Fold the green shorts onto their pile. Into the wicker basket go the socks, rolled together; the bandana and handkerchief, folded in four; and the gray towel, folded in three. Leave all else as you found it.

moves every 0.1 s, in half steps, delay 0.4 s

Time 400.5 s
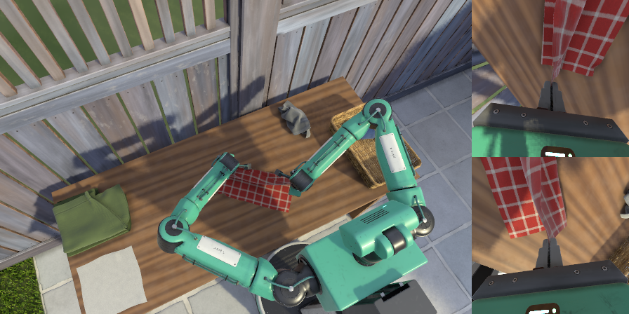C564 R564850382504595531522469592002e626759418 L486852401490593534478532408001e449773303

R500530473513500497500 L499526475513500497500
R500532473511500496500e446520478 L499526475513500497500
R499534475511500496500e445522475 L498526477513500497500
R498534477510500498500 L498530477513500497500
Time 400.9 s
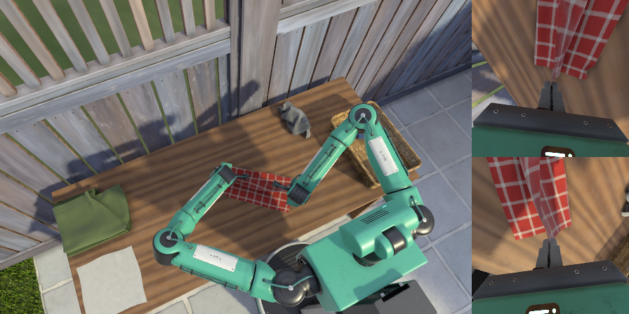C564 R563856376506592540521460589002e614763414 L485858396493590542479540411001e446777295

R499536479512500499500 L498532477510500498500
R499536479510500498500 L499534479510500498500e497522479
R501538480510500498500 L498534481510500498500e499520484
R499536484508500497500 L498534481510500498500
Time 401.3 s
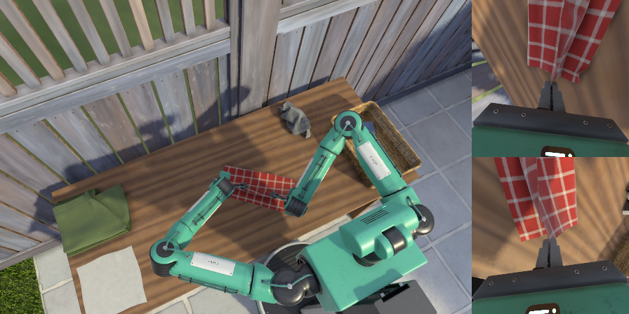C564 R563863370508588547520452586002e603767409 L484864391494586550480548415001e444782287

R500534487508500497500 L499532484507500499500
R500524491 L501522489505500498500
R503516495504500500500e495530497 L501514494
R504506497502500501500 L502506496
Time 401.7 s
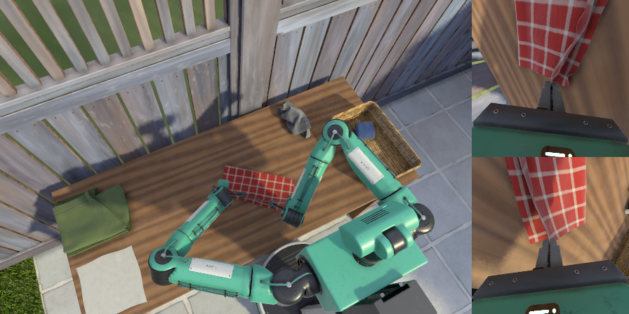C564 R562870367509584553520447582002e596773405 L484870387496583555481553418001e444785284

L503500499502500501500
hold
R501498498
hold
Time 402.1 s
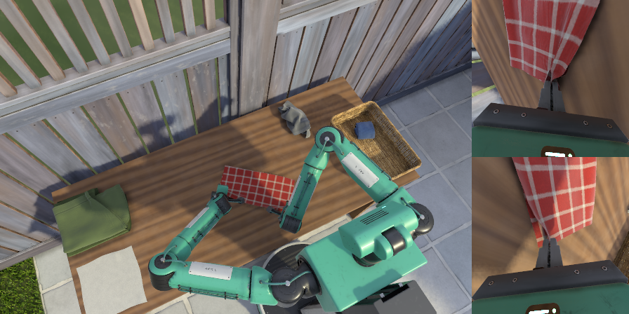C564 R562876365510582556519443580002e592780403 L483876384497581558481557420001e444789281

L503498499
L504498500
R504498502
L504498500
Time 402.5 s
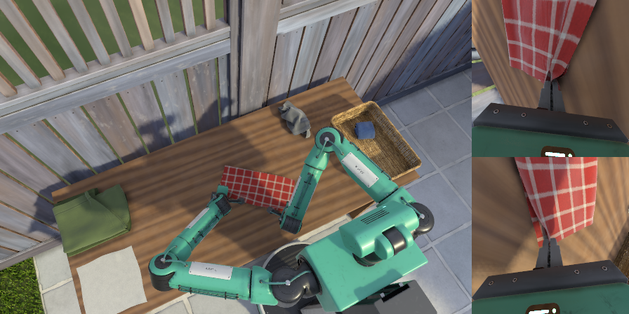C564 R561876365510582556519443580002e592780403 L483876384497581559481557420001e444789280

hold
hold
hold
R503498499500500500510 L503496499500500500510
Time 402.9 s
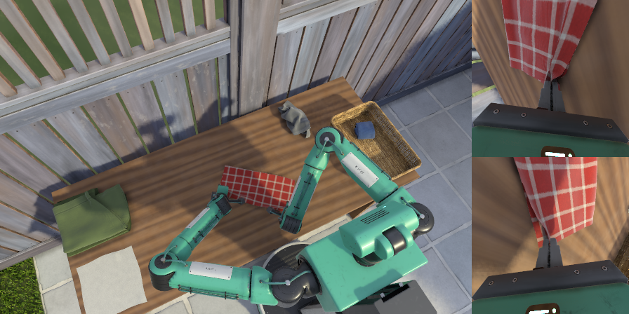C564 R562876365510582556519443580002e592780403 L483876384497581559481557420001e444790280

R503496499500500500514 L503496499500500500514
L503494499
R501494498 L501494498
hold
hold
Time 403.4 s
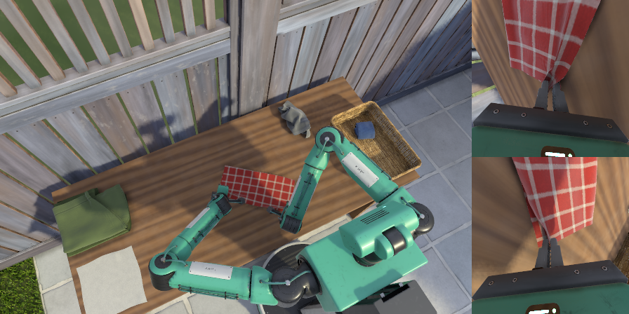C564 R562876365510582556519443580016e592780403 L484876384497581559481557420015e444789281

hold
R502498492 L502496492
R501494485500500500505 L499492484499500502505
R499488475 L496486473497500501500
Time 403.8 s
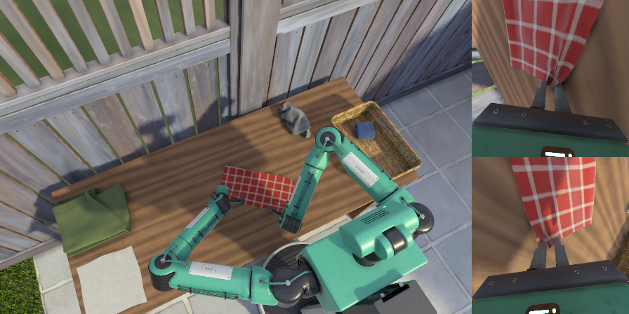C564 R561876365510582556519443580016e592779403 L483876384497581559481557420015e444789280

R497480470495500502505 L494478468494500499506
R495468475489500504500 L495466470489502499500
R494458486485500504504 L501458476483504498504
R495456497482496504500 L508454484479502496500
R493458505482492504500 L513458488480498495503
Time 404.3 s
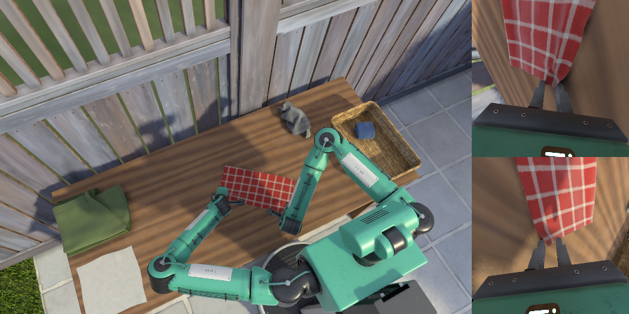C564 R561874361510582556519443580026e590779402 L482874380496582558481556419025e443787275

R488468514483486503500 L518466491484490492500
R484478523485480499503 L521476493488482492500
R480488530487474498500 L525486495491476491500
R479492534490470497500 L526490497493472492503
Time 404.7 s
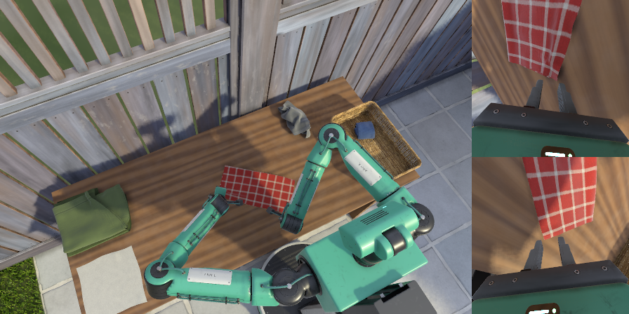C564 R559866359507588546519453586030e597774407 L482866376499588548481547413032e443780275

R478492534492468498500 L530492499494470490500
R480492535491466500504e537482516 L530492497496468491500e505496530
R480494535489468499500 L530492497496468491500
R480494535490468497500 L530492497493470492503
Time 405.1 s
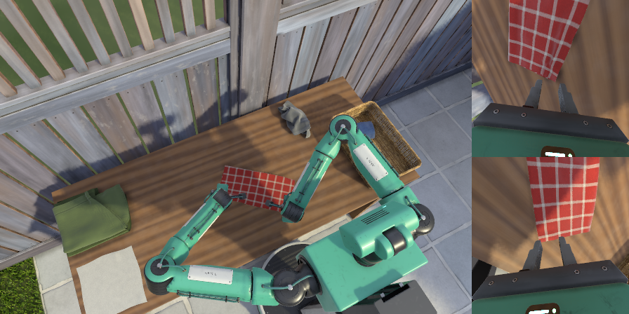C564 R555862364501593537504463593033e606770412 L486862375499592540497540408035e443779278

R479492537490468497500 L529492496494470490500
R479492537490468497500 L528492498496470491500
R481492533490468497500 L529492496496470491500
R480492535491468500504 L530492497494470490503
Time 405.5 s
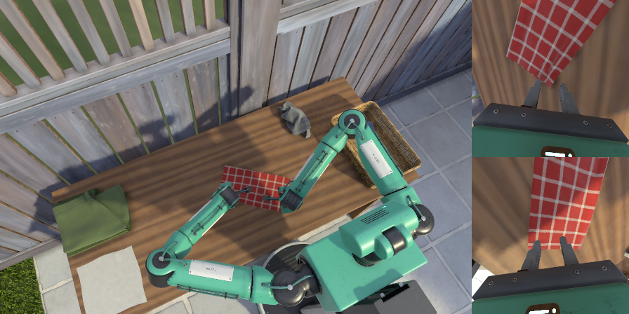C564 R551861372495595530481470593037e614767415 L492860374496593536521536409038e444778284

R480492535491468500500 L530492497494470490500
R482494536490468497503e520498505 L530492497493470492500
R483494534490468497500e517500506 L530492497495470493500e510496530
R480492535492468498500 L530492497496470491503
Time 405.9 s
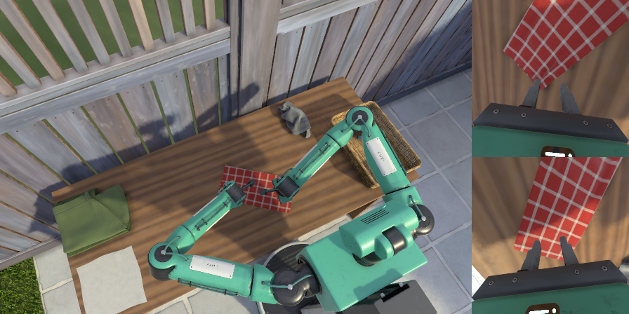C564 R546859380492597521458477588037e621767418 L498859374496595531543530415041e445779289

R480490535492468498500 L530490497494470490500
R482494536490468497503 L530492497494470490500
R482492536489468499500 L530492499496470491500
R482492536490466497500 L532492498496470491503
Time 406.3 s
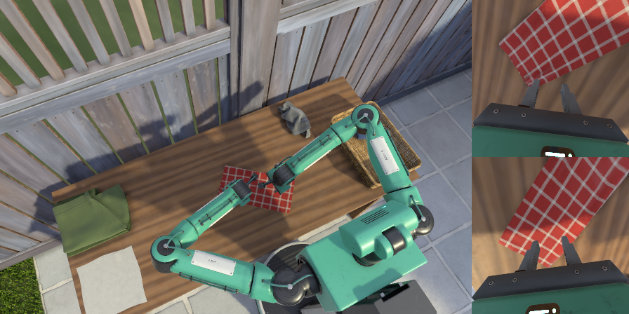C564 R542858387489599512439484577043e625767419 L504858374496597526563523425044e446779294

R483492534492468498500 L531492496493470492500
R483492534492468498503 L531492496494470490500
R485492535492468498500 L530492497494470490500
R483490534490468497500e490518497 L530492497496470491503e507500526
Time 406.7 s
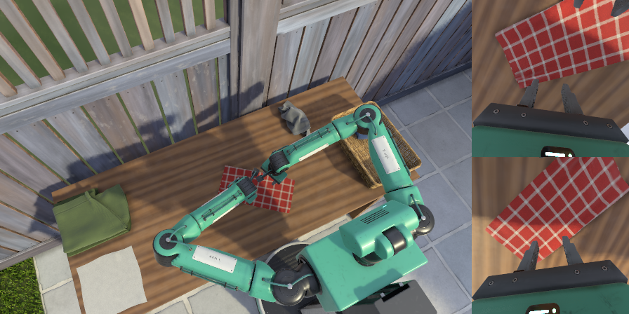C564 R537857395490599502422491562046e627770420 L510856373498598521579515440047e447780299

R484492532490470497500e484516496 L530492499496472491500e512498521
R485492530492472498500e480516495 L528492498495474493500
R488494523496478500500 L521494497496480494500
R495496515497486501500 L514496498497486496500
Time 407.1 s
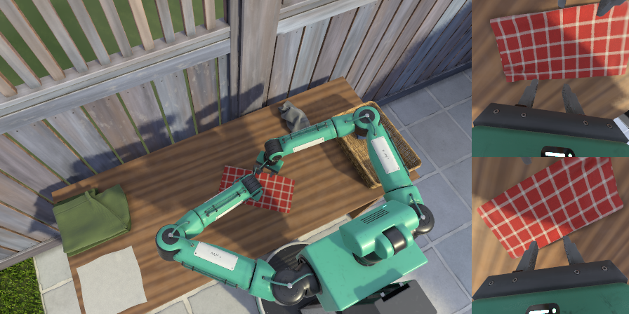C564 R533855403493600493409496542049e626774420 L516855373501599516591506459050e449780304

hold
R502498501500498500500
hold
hold
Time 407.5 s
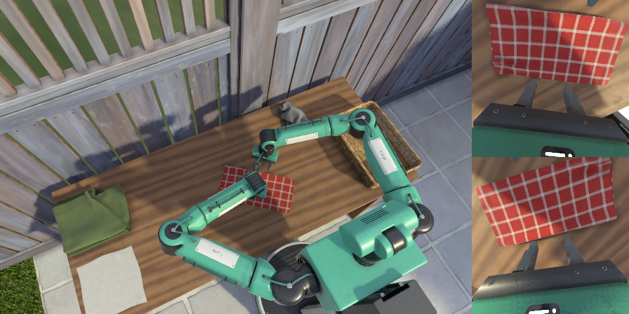C564 R530854409496599487403500525049e623777420 L521854373503599513597500475050e450781307

R502506496 L503504499
R501514494 L503512499
R500526491 L504526500
R500534491 L504538500
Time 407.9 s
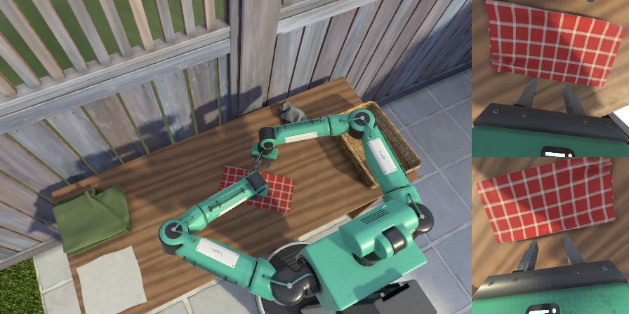C564 R530854409497599487403500523049e623777420 L521854373503599513597500477050e450781307

R500544491 L507546499e504518511
R499548488 L507548499
R499548488e483526494 L506548501
R499548488 L504548500
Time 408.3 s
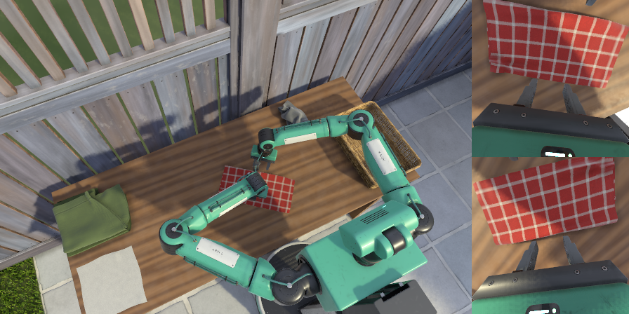C564 R529858408497599487403500523049e622780419 L522858373503599513597500477050e451784308

R498546490500500500500 L504546500503500499500
R499542488 L506542501
R499530493 L504530500
R501518494 L504518500
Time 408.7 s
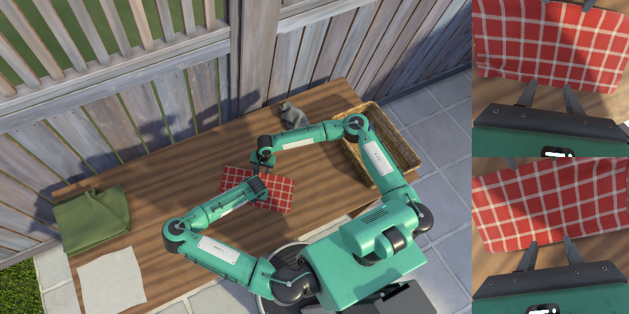C564 R529869406497599487403500523049e620785418 L522869373503599513597500477050e452788310

R502508496
L503500499
hold
hold
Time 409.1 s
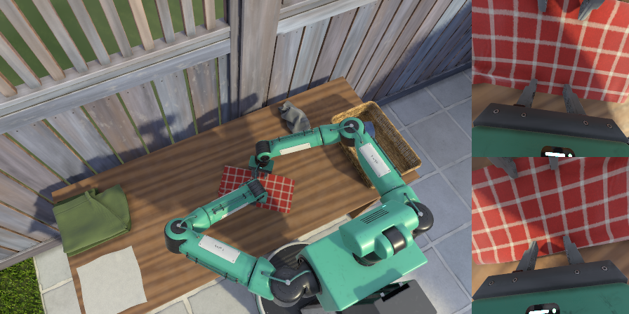C564 R528877405497599486403500523049e618790417 L523877373504599514597500477050e453793311

L503500499
R503502499 L503502499
R503504499 L503502499
R502506496 L502502501
R502504496 L502504501
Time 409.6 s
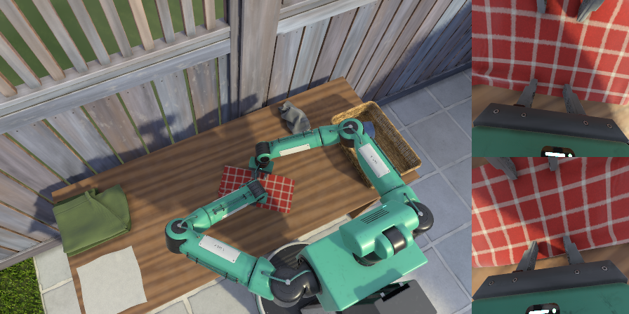C564 R528878404497599486403500523049e618790417 L523877374504599514597500477050e453793311

R502504496 L503504499
R503506499 L503504499
L502504501
L502504501
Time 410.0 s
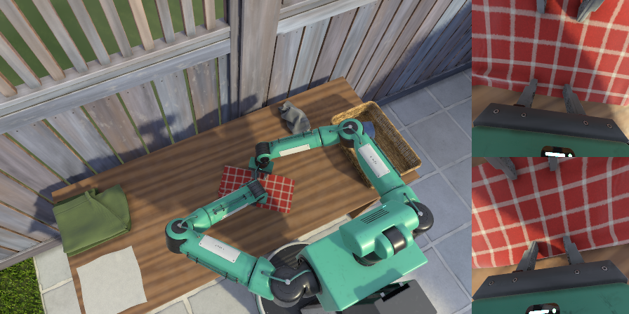C564 R528879404497599486403500523049e618791417 L523878374504599514597500477050e453794311

L502506501
hold
hold
L501504498
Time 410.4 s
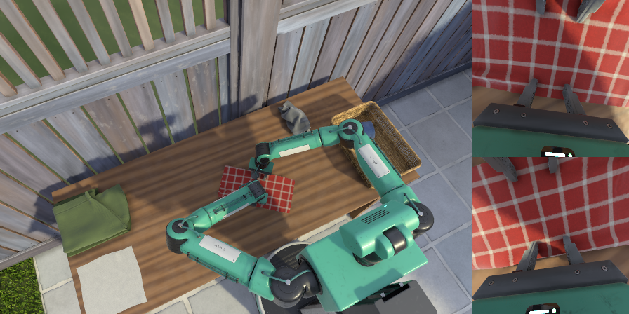C564 R528879404497599487403500523049e618792417 L523879374504599514597500477050e453794311

hold
R504506497500500500493 L500504500500500500492
hold
R503506499
hold
R503504499
hold
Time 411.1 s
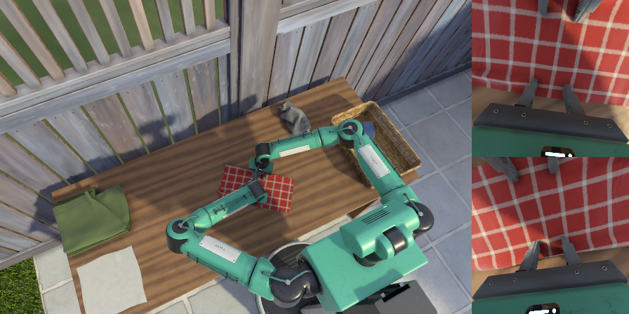C564 R528879404497599487403500523042e618792417 L523879374504599514597500477042e453794311

hold
R503506499
hold
hold
hold
hold
R503504499
hold
R503506499
hold
hold
hold
R503504499
hold
R503506499
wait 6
R503504499
hold
R503506499
hold
hold
hold
hold
hold
L503506499
R503504499
L501504498
R503506499
hold
hold
hold
hold
hold
R503504499
hold
R503506499
hold
hold
hold
R503506499500500500491 L503506499500500500490
hold
L501504498
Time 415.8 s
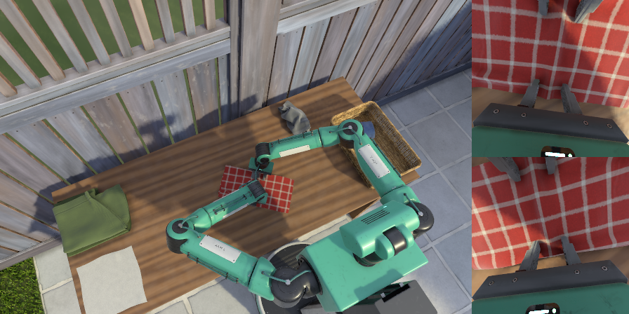C564 R528879404497599487403500523042e618792417 L523879374504599514597500477042e453794311

hold
R503504499498500499492 L501504498499500502492
hold
L503504499500500500500
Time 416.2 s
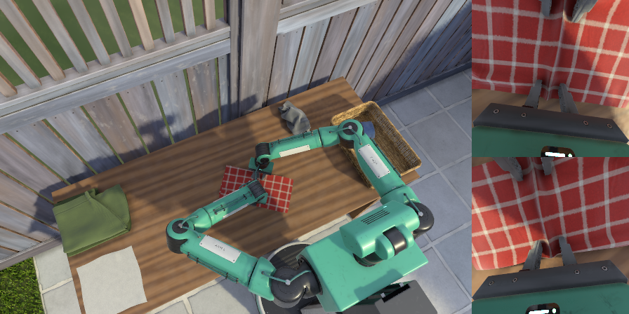C564 R528879404497599487403500523033e618792417 L523879374504599514597500477032e453794311

R504506497
R504506497500500500490 L501506498500500500492
L501504498
hold
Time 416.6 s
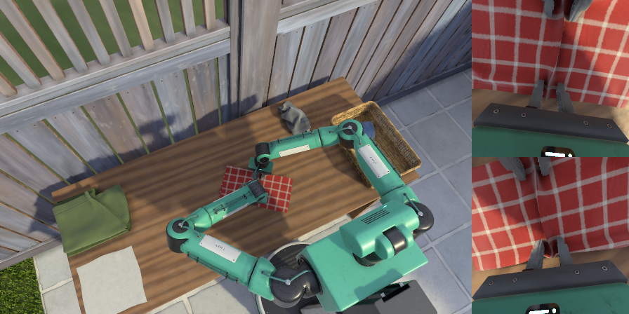C564 R528879404497599486403500523025e617792417 L523879374503599514597500477024e453794311

hold
R503504499500500500494 L501506498500500500491
hold
R503506499500500500497 L501504498
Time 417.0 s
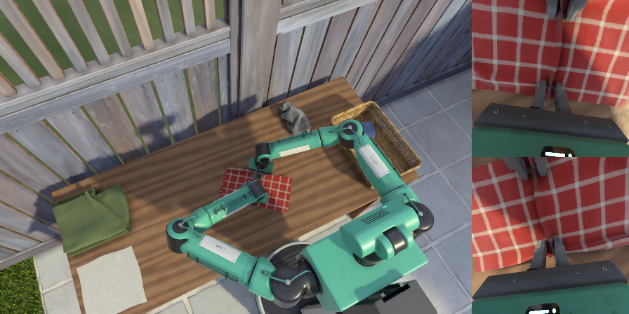C564 R528879404497599486403500523016e618792417 L523879374503599514597500477017e453794311

hold
R503506499500500500495 L501504498500500500495
hold
hold
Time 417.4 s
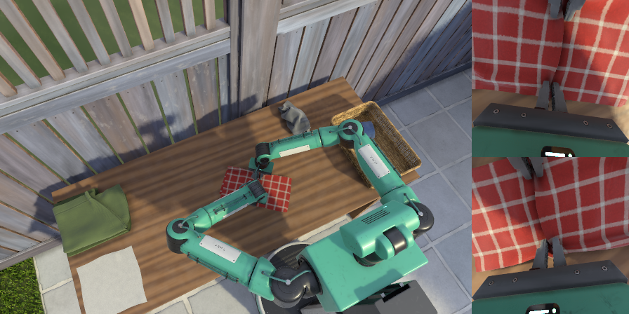C564 R528879404497599487403500523005e618792417 L523879374504599514597500477006e453794311

hold
R503504499 L501506498
hold
R503506499
L501504498
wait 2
R503502499 L501500498
R503496499 L501494498
R503486499 L503484499
R504474497 L504474497
R504468497 L504468497499500502500
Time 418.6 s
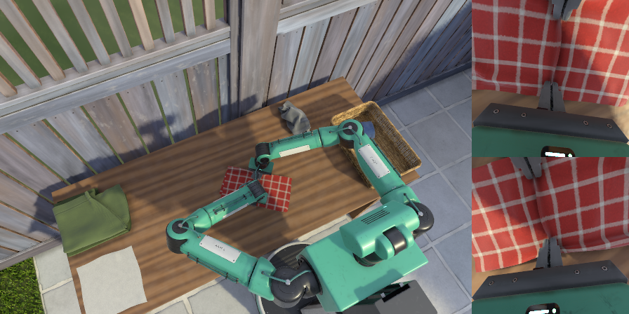C564 R528879404497599487403500523002e618792417 L523879374504599514597500477002e453794311

R503466499 L501466498
R502466501 L503466499
R503466499 L503468499
R501468498 L503468499
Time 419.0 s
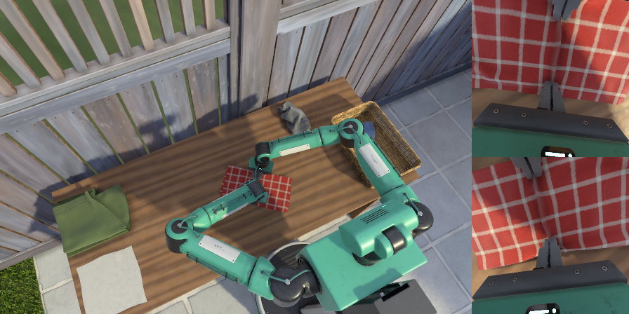C564 R528876404497599487403500523002e619790418 L523876374504599514597500477002e452792311

R501470498 L503470499
R503478499e500484500 L503478499
R503486499 L503486499
L501492498
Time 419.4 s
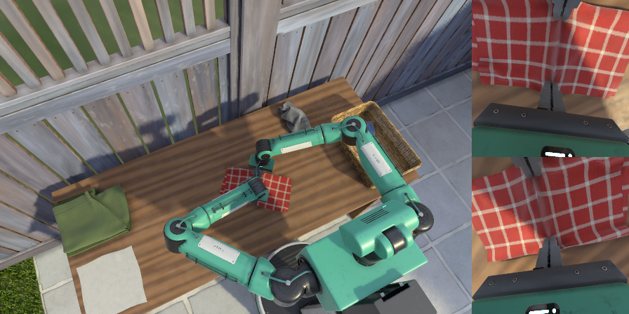C564 R528869404497599487403500523002e620786418 L523869374503599514597500477002e452789310

hold
R503498499
hold
hold
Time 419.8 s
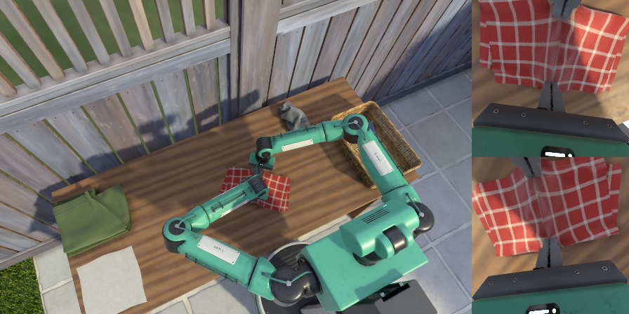C564 R528865404497599487403500523002e620784418 L523865374503599513597500477002e452787310

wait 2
R503502499 L503504499
R503508499 L503510499
R503516499 L504516500
R504524497 L504522500
R504530497 L505528498
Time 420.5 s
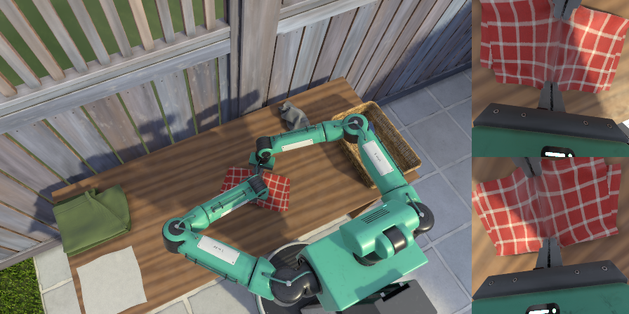C564 R528865404497599487403500523002e620784418 L523865374503599513597500477002e452787310

R505532498 L504532497500498500500
R504528500 L504530497
R504526500 L504528497e506512510
R504518497e495512497 L504520500
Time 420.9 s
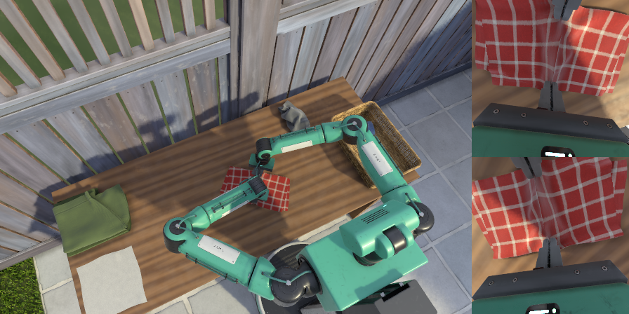C564 R528870404497599487403500523002e619787418 L523870374503599513597500477002e452790310

R504512497e496506498 L502510501
R503504499e496504498 L501504498
Re496506498
hold
